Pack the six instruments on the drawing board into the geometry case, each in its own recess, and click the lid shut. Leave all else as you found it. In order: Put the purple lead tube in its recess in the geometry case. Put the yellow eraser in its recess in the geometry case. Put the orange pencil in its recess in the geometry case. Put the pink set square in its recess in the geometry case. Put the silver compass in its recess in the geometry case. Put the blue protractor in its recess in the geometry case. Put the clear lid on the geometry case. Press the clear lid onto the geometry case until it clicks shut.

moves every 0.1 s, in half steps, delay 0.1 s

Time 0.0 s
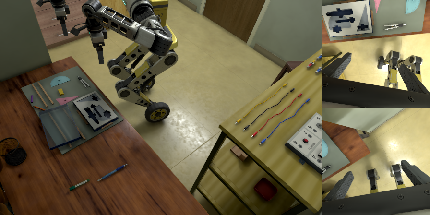C550 R384687530500600500464500593110e385641601 L442672462500600500464500593110e509638445

hold
B500500502
B500500508
B500500515
B500500523
B500500531
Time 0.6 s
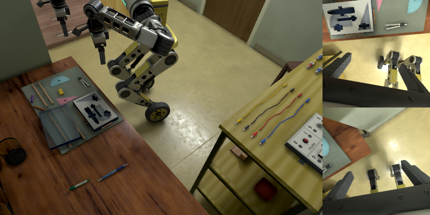C550 R385687527500600500462500592110e384641599 L445672461500600500462500593110e512638446

R500500498 L502500500 B500500539
B500500545
B500500551
B500500557
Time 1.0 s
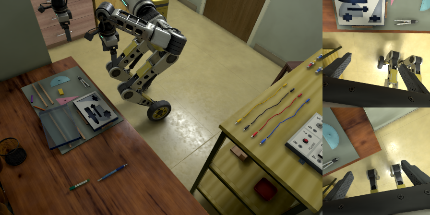C550 R391687514500600500450500587110e381641583 L460672457500600500450500587110e531638451

R502500500 L502500498 B500500563
B500500568
B500500573
B500500576
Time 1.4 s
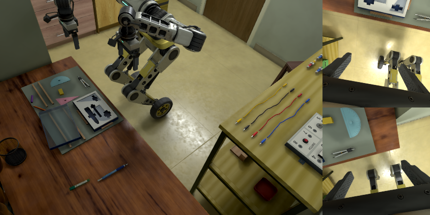C550 R402687499500600500437500577110e381641567 L480672454500600500437500577110e548638459

B500500579
B500500582
R500500498 B500500584
B500500584
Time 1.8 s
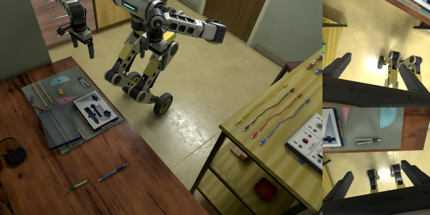C550 R422687481500600500420500560110e385641543 L507672455500600500420500560110e573638476

R500500500 B500500584
B500500584
B500500583
B500500580
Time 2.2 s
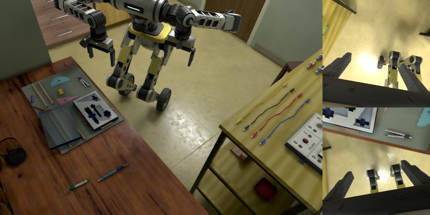C550 R447687468500600500408500538110e396641518 L536672464500600500408500538110e595638501

B500500577
B500500574
B500500571
B500500566
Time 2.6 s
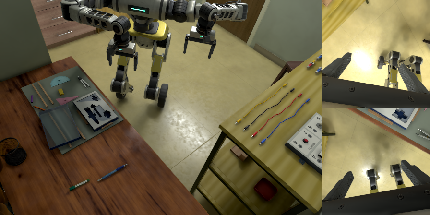C550 R472687461500600500401500516110e411641498 L560672479500600500401500516110e608638528

B500500561
B500500555
B500500548
R498500500 L498500500 B500500541
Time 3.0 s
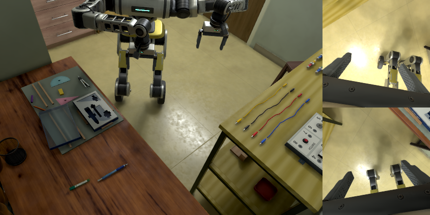C550 R493687461500600500400500497110e426641485 L576672494500600500400500497110e614638551

B500500534
B500500527
L500500498 B500500520
B500500512
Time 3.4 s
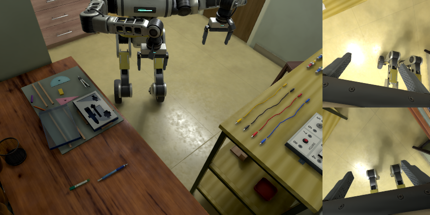C550 R505687462500600500401500486110e437641479 L584672505500600500401500486110e616638567

R498500500 L498500498
hold
L500500500
hold
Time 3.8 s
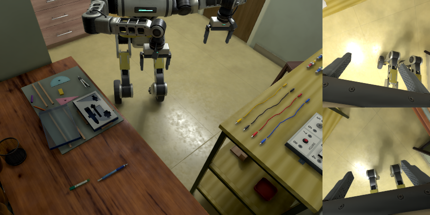C550 R507687462500600500401500485110e437641478 L585672505500600500401500485110e616638567

hold
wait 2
B506500500
B515500500
B526500501
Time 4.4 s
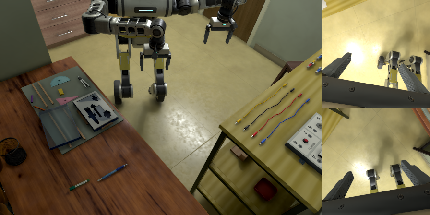C550 R507686460500600500401500485110e438641476 L585672503500600500401500485110e616638565

B536500502
B544500502
B552500502
B558500502
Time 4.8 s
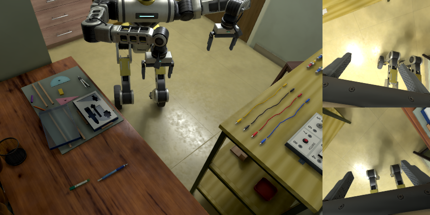C550 R510686445500600500401500484110e440641463 L588672489500600500401500484110e618638553

B563500502
B566500502
B568500502
B569500503
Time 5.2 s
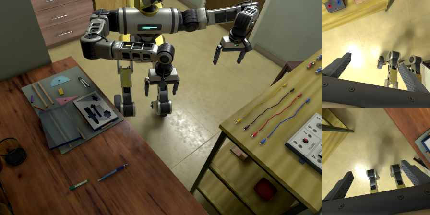C550 R515687418500600500401500483110e445641437 L593672462500600500401500483110e622638528

B568501503
B565501502
B561500502
B555500502
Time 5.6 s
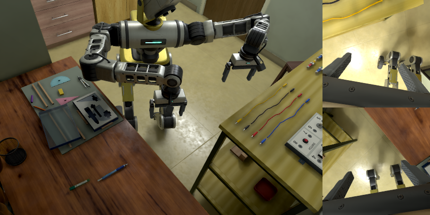C550 R522687386500600500402500483110e452641401 L599672431500600500402500483110e629638494

B548500502
B540500501
B531500501
B521500501
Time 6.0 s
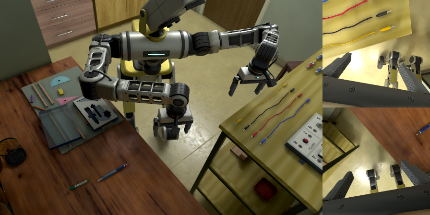C550 R525687370500600500402500482110e455641386 L602672415500600500402500482110e631638479

B511500501
hold
hold
hold
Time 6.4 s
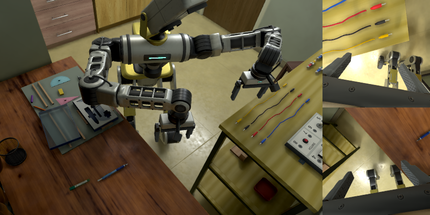C550 R526687366500600500402500482110e456641381 L603672411500600500402500482110e632638474

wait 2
B500500498
B500500493
B500500485
B500500476
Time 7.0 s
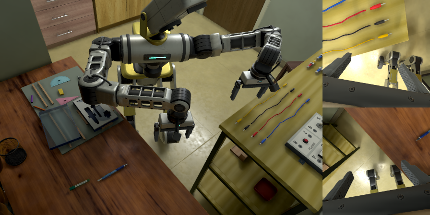C550 R525687366500600500401500483110e455641381 L602672411500600500401500483110e632638473

B500500468
R498500500 L498500498 B500500460
B500500453
B500500446
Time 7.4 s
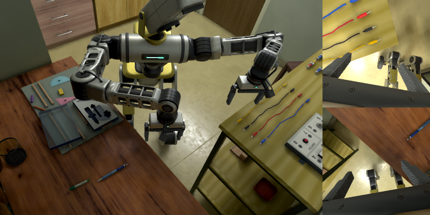C550 R515687365500600500400500492110e447641386 L596672402500600500400500492110e631638461

B500500440
B500500435
B500500430
B500500426
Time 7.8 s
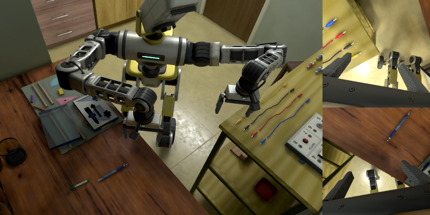C550 R495687364500600500400500510110e432641397 L582672387500600500400500510110e627638439

R498500500 B500500422
B500500419
L498500500 B500500417
B500500417
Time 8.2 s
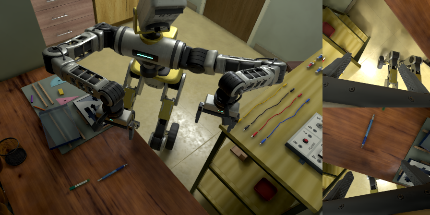C550 R466687370500600500406500535110e412641422 L556672369500600500406500535110e611637404

B500500417
B500500417
B500500418
B500500420
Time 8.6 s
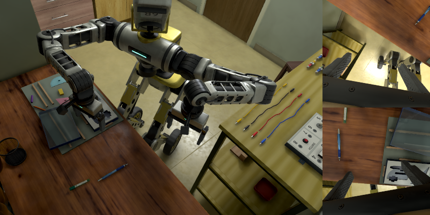C550 R444687381500600500416500555110e403641440 L531672361500600500416500555110e595637386

B500500423
B500500427
B500500432
B500500438
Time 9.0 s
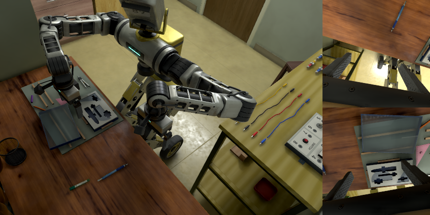C550 R424687397500600500431500573110e398641464 L504672357500600500431500573110e572637367

L502500500 B500500444
B500500450
R502500498 B500500456
B500500464
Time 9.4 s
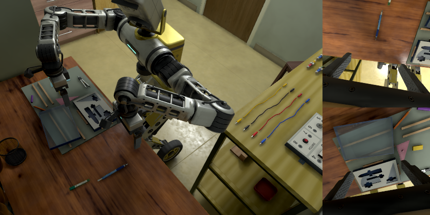C550 R411687412500600500445500583110e397641482 L483672359500600500445500583110e553638357

B500500472
L502500498 B500500480
B500500488
hold
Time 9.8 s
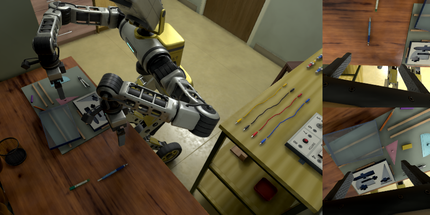C550 R406687420500600500452500588110e398641491 L473672361500600500452500588110e542638353

hold
R496502502500506500460
R488506503500514500460
R478512507500524500460
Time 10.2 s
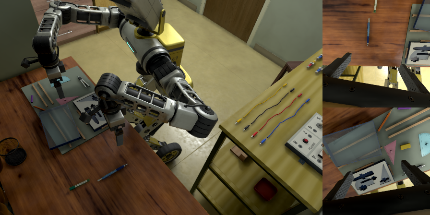C550 R406687421500600500454500589109e398641492 L473672361500600500453500588110e541638352

R469516508500534500460
R459520514500546500460
R449526515500556500483
R443530517500562500500
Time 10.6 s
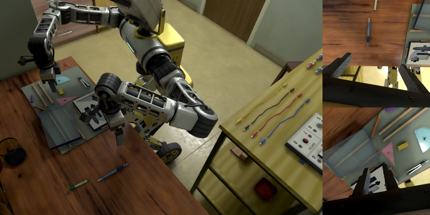C550 R399690423500600500478500597030e397643495 L473672361500600500453500588110e541638352

R441530517500566500500
R441528519500566500500
R441530519500566500500
R441530517500566502500
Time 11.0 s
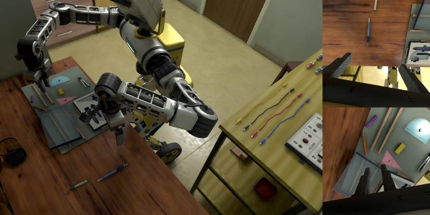C550 R385697427501600500531500595023e395647499 L472672361500600500453500588110e541638352

R443530517500566502500
R443530517500566500500
R441532519500566500500
R443534517500564502500 L498500500
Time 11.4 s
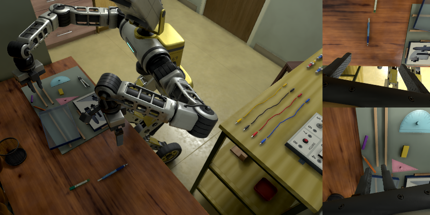C550 R373704431501600500573499569023e394650500 L472672361500600500453500588110e541638352

R447540515500560502500
R457550512500548500500
R469554508498534500500
R484546505500518500500
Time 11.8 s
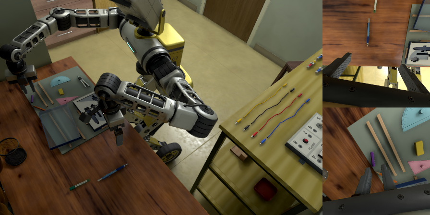C550 R363713434501600500594499535023e394656499 L472672361500600500453500588110e541638352

R494530502500508502500
R500514500
R500504500
hold
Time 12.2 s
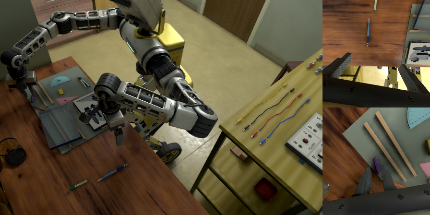C550 R361719435500600500596500529023e394658499 L472672361500600500453500588110e541638352

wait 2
R502504500
R502510498
R500518498
R500522498
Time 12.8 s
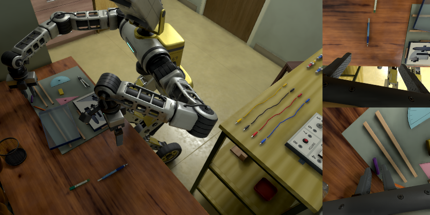C550 R361720435500600500596500529023e394658499 L472672361500600500453500588110e541638352

R502520500
R500514500
hold
R500502500
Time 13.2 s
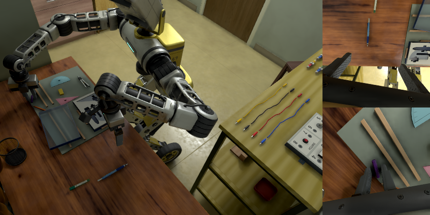C550 R361724434500600500596500529023e395660498 L472672361500600500453500588110e541638352

hold
R500500500500500498477
hold
R500500500500500500500
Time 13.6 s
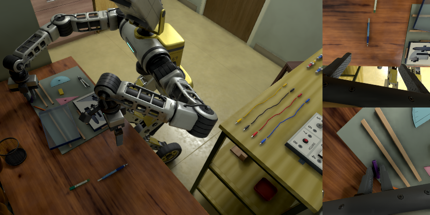C550 R361724434500600500596500529008e395660498 L472672361500600500453500588110e541638352

hold
hold
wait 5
R500492500
R502478500
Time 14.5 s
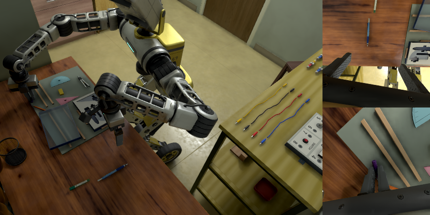C550 R361724434500600500596500529008e395660498 L472672361500600500453500588110e541638352

R510458501
R524448501500496500500
R558458503500490500500
R594480505500486498500e492474538
